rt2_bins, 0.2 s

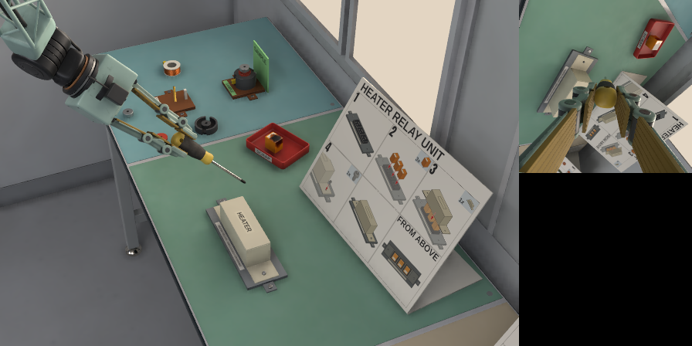R 639 -550 198, -21 -68 -70, 47 -70 54, 31. Base. Camera -566 -240 1206, 69 -28 -67, -38 -93 0

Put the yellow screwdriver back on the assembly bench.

0 138 132 117 129 161 169 255 128 128 128
